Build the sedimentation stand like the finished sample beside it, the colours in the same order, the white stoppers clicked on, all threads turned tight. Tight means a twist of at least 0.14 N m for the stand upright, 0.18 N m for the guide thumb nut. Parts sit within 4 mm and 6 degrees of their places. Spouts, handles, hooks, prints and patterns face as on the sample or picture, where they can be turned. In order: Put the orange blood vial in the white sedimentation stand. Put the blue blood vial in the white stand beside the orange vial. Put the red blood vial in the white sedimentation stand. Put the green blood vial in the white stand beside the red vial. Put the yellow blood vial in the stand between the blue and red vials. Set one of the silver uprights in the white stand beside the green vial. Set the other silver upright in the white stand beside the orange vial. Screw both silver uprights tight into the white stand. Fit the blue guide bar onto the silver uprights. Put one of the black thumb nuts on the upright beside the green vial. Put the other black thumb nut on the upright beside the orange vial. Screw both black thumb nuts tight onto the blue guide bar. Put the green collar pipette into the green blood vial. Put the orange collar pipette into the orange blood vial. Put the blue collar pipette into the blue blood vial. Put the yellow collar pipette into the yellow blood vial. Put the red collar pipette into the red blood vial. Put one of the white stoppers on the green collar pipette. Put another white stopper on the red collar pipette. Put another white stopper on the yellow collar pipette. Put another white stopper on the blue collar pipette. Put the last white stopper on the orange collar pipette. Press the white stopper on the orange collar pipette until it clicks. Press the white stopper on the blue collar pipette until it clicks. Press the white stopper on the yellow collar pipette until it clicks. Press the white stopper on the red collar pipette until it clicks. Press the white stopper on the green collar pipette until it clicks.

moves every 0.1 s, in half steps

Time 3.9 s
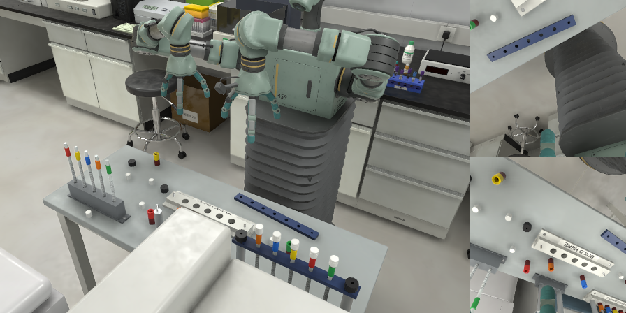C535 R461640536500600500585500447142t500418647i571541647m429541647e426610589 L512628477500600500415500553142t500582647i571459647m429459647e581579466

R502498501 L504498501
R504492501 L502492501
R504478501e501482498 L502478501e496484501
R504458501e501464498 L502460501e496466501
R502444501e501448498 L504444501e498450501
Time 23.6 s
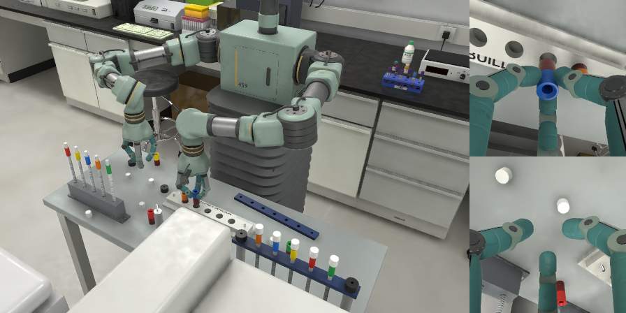C535 R426682510500600500593500463032t500476646i521512646m480512646e392628572 L472688476500600500405500468014t500515646i514493646m487493646e539617455

L502504501499500502500
L502512501499500504500
L502518499
L502520499
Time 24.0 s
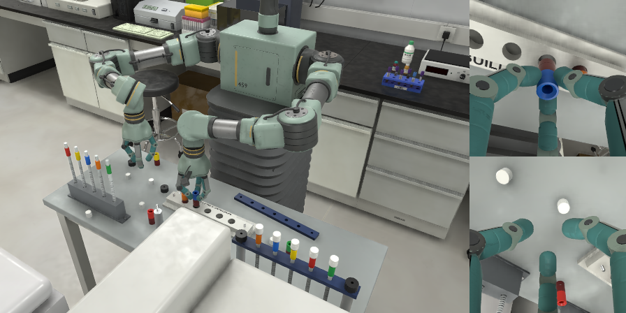C535 R426683510500600500593500463032t500476646i521512646m480512646e392628572 L472690476498600500405498468014t500515646i514493646m487492646e539619455

L502522499
L502522501
L502520501
L502516501
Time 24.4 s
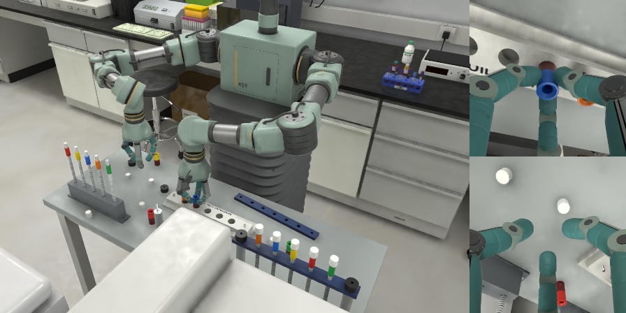C535 R426683510500600500593500463032t500476646i521512646m480512646e392628572 L472694476498600500405498468014t500515646i514493646m487492646e539621455

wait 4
Lt500495498i494504497m506503497
Lt500499500i499500500m501500500
Lt500502500i501499500m499499500
Lt500503500i502499500m498499500
Lt500504500i503499500m497498500
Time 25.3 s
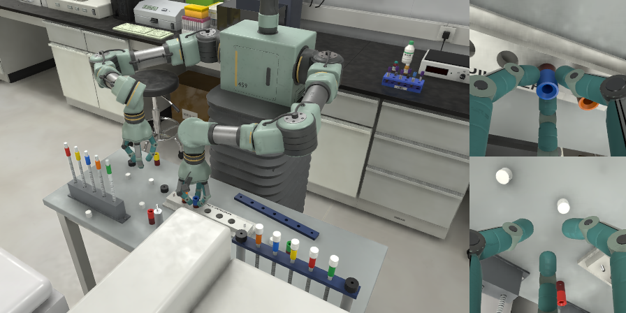C535 R426683510500600500593500463032t500476646i521512646m480512646e392628572 L472695476498600500405498468018t500517647i515491646m485492646e539622455

Lt500506500i506497500m494497500
Li505497500m495497500
Lt500504500
hold
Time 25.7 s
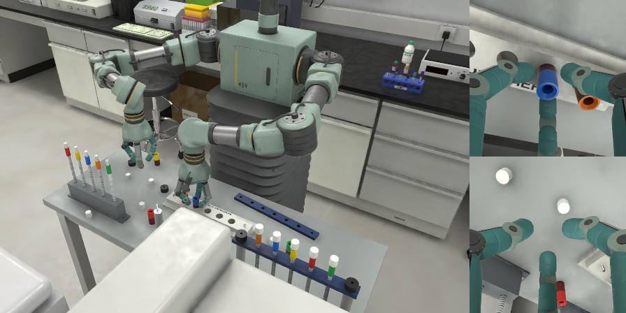C535 R426683510500600500593500463032t500476646i521512646m480512646e392628572 L472695476498600500405498468030t500523647i520489646m480489646e539622455

hold
R507498488500498500500 L502486501
R513498465500496500500 L502468501
R523498435500494500500 L513440494
R531498406500490500500 L534414480
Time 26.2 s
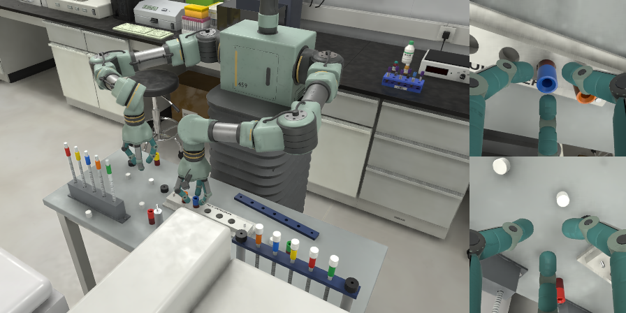C535 R427683506500600500594500465032t500476646i521512646m480512646e394628568 L472691476498600500405498468031t500524647i521488646m480488646e540620455

R537500385501488502500 L562406461
R541502376501486502500 L589418443e596452472
R541504371500486500500 L609440431
R541508371498484501500 L620462425
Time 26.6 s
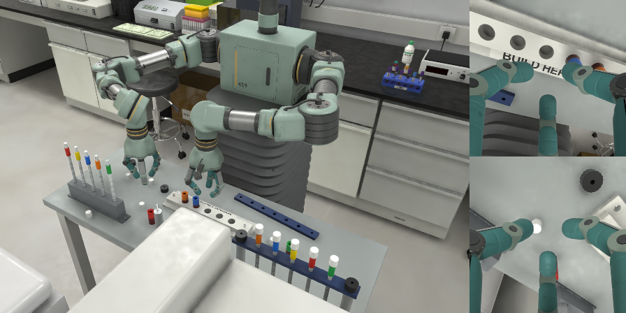C535 R433683488500600501596500471032t500476646i521512646m480512646e402627550 L483678469497600500405498468031t500524647i521488646m480488646e553611451

R539514378498486501500 L625480422499500498500
R536520389498486501500 L627492421
R529524412498490501500 L626500419
R521528437498492501500 L626508419499500498500
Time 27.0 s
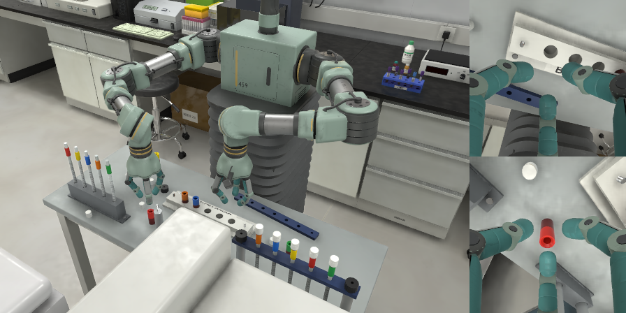C535 R439686469500600501598500479032t500476646i521512646m480512646e413627535 L503676456498600500405498468031t500524647i521488646m480488646e574609449

R512526463 L626512419
L624518420
L623522422499500498500
L623530422
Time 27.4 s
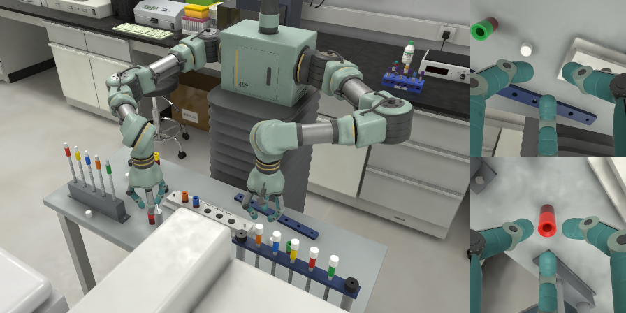C535 R440690464500600500598500480032t500476646i521512646m480512646e417629531 L523679443498600500405498469031t500524647i521488646m480488646e593610451

R501498502 L608532433
L583532449
L551524468499500498500
L527514484
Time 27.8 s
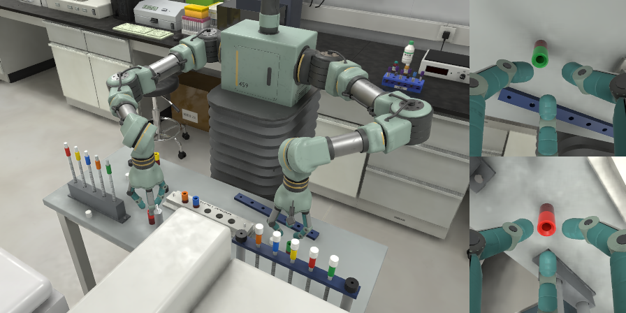C535 R441690464500600500598500480032t500476646i521512646m480512646e417629531 L537684434499600500405499468031t500524647i521488646m480488646e605613454

hold
hold
hold
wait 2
L499496504
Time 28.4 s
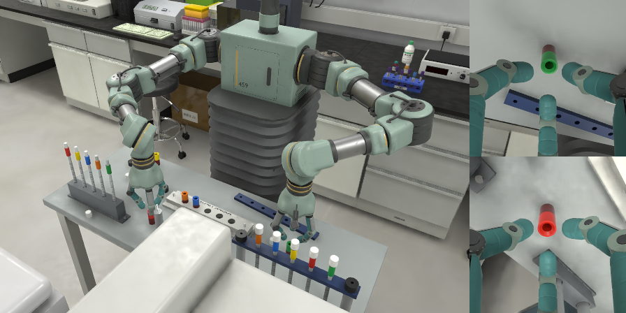C535 R440690464500600500598500480032t500476646i521512646m480512646e417629531 L539686433500600500405500468031t500524647i521488646m480488646e605613454

R499498504 L497496505
R497498505 L495496506
hold
hold
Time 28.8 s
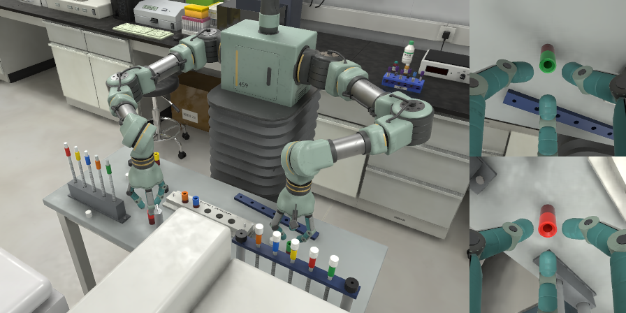C535 R440690464500600500598500480032t500476646i521512646m480512646e417629531 L538685433500600500405500468031t500524647i521488646m480488646e605613454

hold
hold
R501516504 L499530504
R499534504 L499558504
R499542504 L499568504
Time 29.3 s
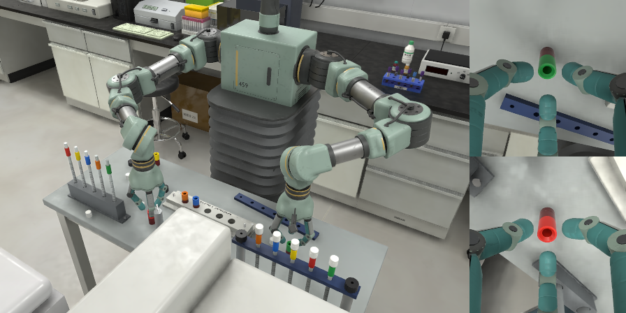C535 R440693464500600500598500480032t500476646i521512646m480512646e417630531 L538691433500600500405500468031t500524647i521488646m480488646e604615454

R499534502 L499556502
R499518502 L499532502
hold
hold
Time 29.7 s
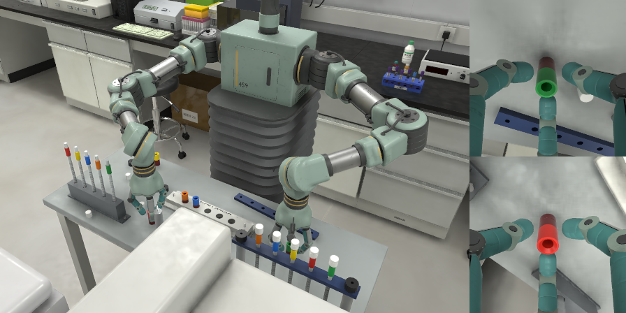C535 R440697464500600500598500480032t500476646i521512646m480512646e417633531 L538697433500600500405500468031t500524647i521488646m480488646e604619454

hold
hold
R501498502t500504500i497498500m503498500
Rt500505500i496498500
Rm504498500
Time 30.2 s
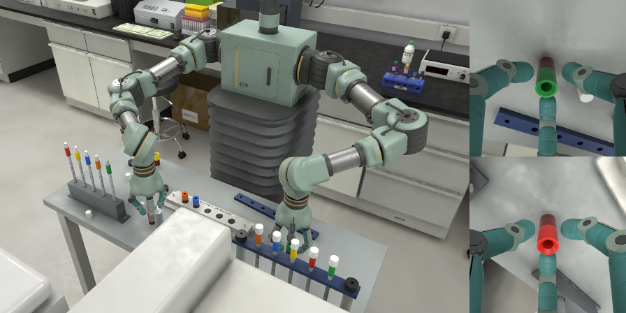C535 R440697464500600500598500480027t500479647i519511646m481511646e417633531 L538697433500600500405500468031t500524647i521488646m480488646e604619454

Rt500505500i496498500m504498500
Rt500505500i496498500m504498500
Rt500505500i496498500m504498500
Rt500505500i496498500m504498500
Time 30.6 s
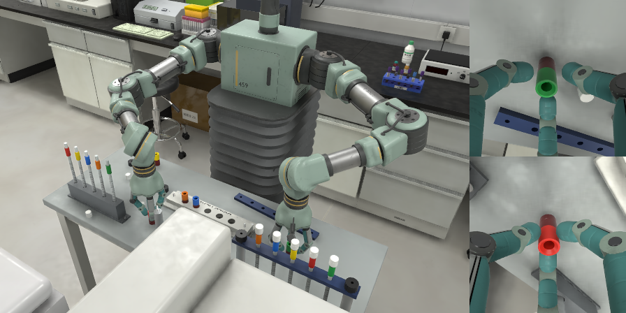C535 R440697464500600500598500480018t500484647i515509647m485509647e417633531 L538697433500600500405500468031t500524647i521488646m480488646e604619454

Rt500502499i498499499m502499499
Rt500505497i493496496m507496496
Rt500509495i488493493m512493493
Rt500510494i486492492m513492492
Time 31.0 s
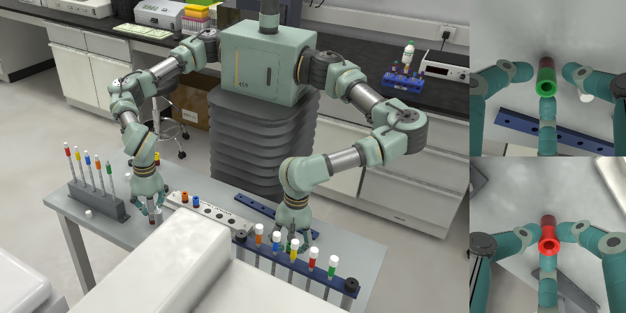C535 R440697464500600500598500480015t500486646i514508646m486508646e417633531 L538697433500600500405500468031t500524647i521488646m480488646e604619454

R499490502t500510495i487493493m512492493
R501482504
R516468504500498500500
R537458504500496500500
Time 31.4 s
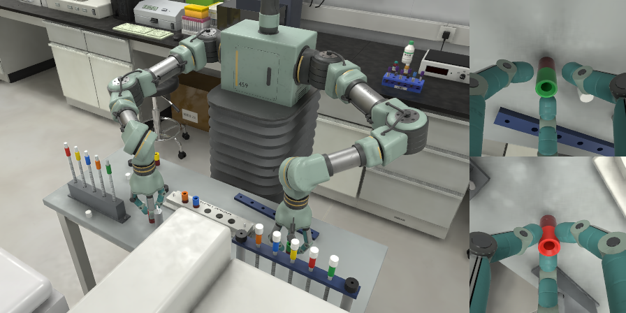C535 R440695464500600500598500481015t500486646i514508646m487508646e417632531 L538697433500600500405500468031t500524647i521488646m480488646e604619454

R572454504500492500500
R605454503500490500500
R628462504500486500500e549494454
R641470505500486500500
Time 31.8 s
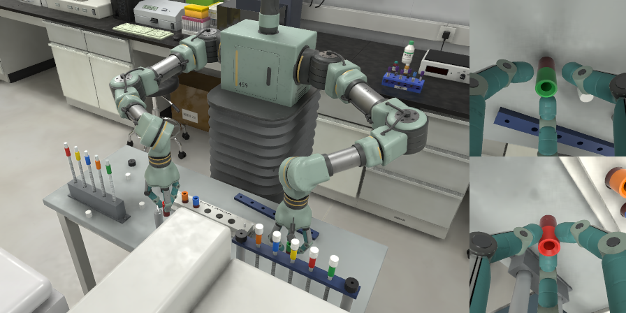C535 R454688464500600500599500485015t500486646i514508646m487508646e421629527 L538697433500600500405500468031t500524647i521488646m480488646e604619454

R645478505500486500500
R645484503500486500500
R635490504500486500500
R620498504499486498500
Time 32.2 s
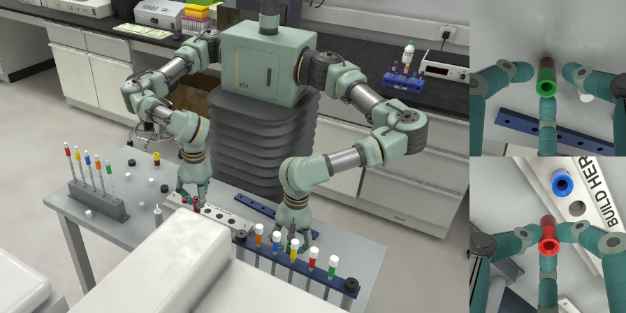C535 R477686465499600500600501493015t500486646i514508646m487508646e432629519 L538697433500600500405500468031t500524647i521488646m480488646e604619454

R595506505
R568512505
R541510505
hold
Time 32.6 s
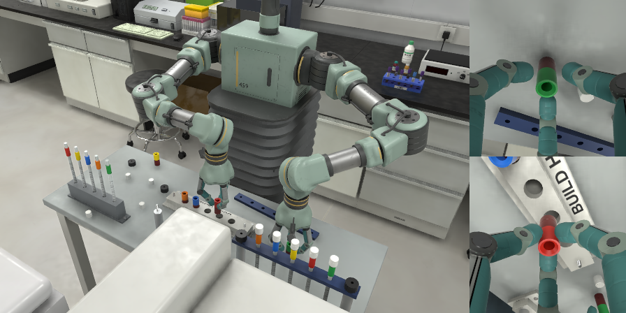C535 R489687465500600500600500497015t500486646i514508646m487508646e439631515 L538697433500600500405500468031t500524647i521488646m480488646e603619454

hold
hold
hold
R499506502502498499500
R499512502501500498500
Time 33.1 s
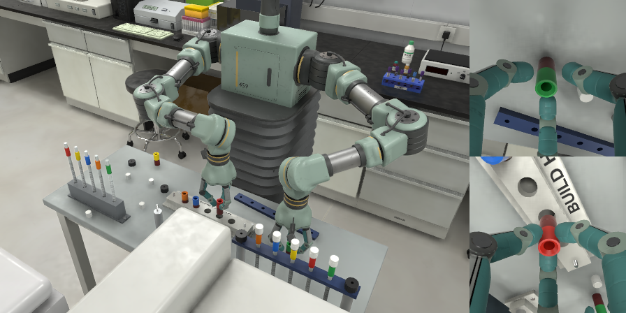C535 R490688465500600500600500497015t500486646i514508646m487508646e440631515 L538697433500600500405500468031t500524647i521488646m480488646e603619454

R499518502
R499520502501500498500
R499522502
R499524502
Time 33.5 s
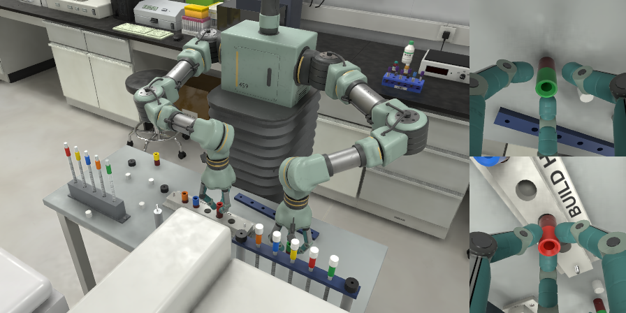C535 R490691465501600501600499497015t500486646i514508646m487508646e440634515 L538697433500600500405500468031t500524647i521488646m480488646e603619454

R501520502
R501516502
hold
hold
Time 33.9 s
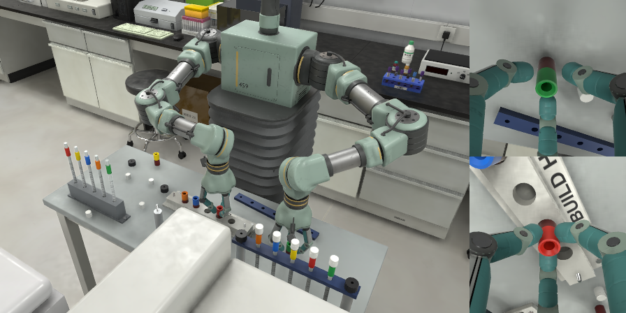C535 R490694465502600501600498498015t500486646i514508646m487508646e441636515 L538697433500600500405500468031t500524647i521488646m480488646e603619454

hold
hold
Rt500505498i493497497m506496497 Lt500495500i497502501m503502501
Rt500501500i499500500m501500500
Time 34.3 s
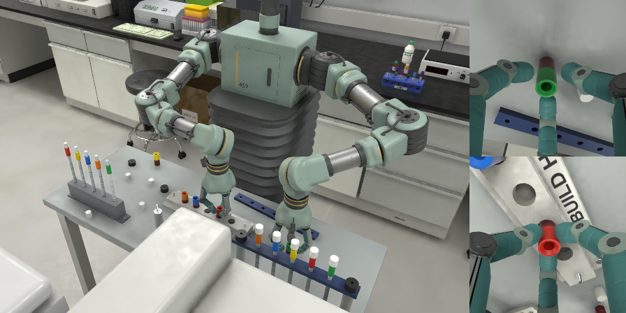C535 R490695465502600501600499498015t500486646i514508646m487508646e441636515 L538697433500600500405500468029t500522647i520489647m480489647e603619454

Rt500498500i501501500m499501500 Lt500495500i496502500m504502500
Rt500497500i502501500m498501500 Lt500495500i495503500m505503500
Rt500496500i503502500m497502500 Lt500495500i495503500m505503500
Rt500493500i505503500m494503500 Lt500495500i495502500m505503500
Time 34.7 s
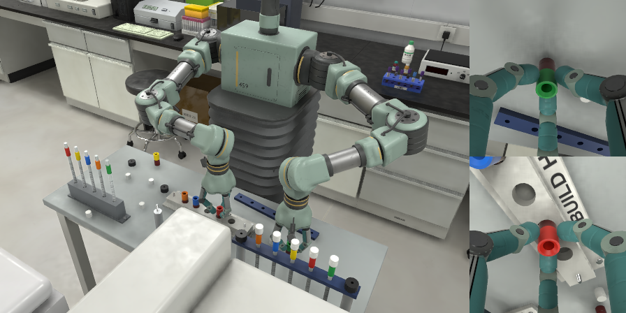C535 R490695465502600501600498498022t500482646i517510646m484510646e441636515 L538697433500600500405500468018t500516647i515492647m485492647e603619454

Li497501500m505503500
Lt500496498i494503497m506503497
Rt500498500 Lt500492496i489506494m511506494
Lt500489494i485509491m515508491
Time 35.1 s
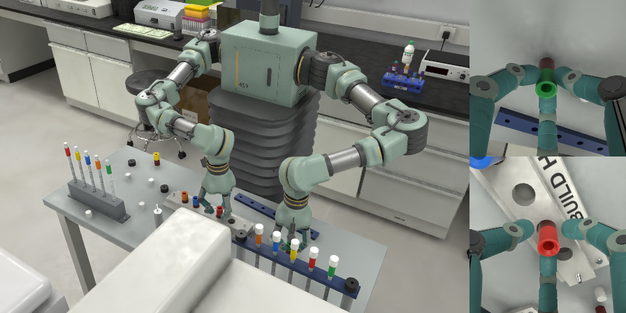C535 R490695465502600501600498498031t500477646i520512646m480512646e441636515 L538697433500600500405500468015t500515647i514492647m487492647e603619454

R499486502 L501494502m514508491
R499468502 L501486502
R495438510 L492474509500498500500
R484406523 L477462519500494500500i485507492m512508493
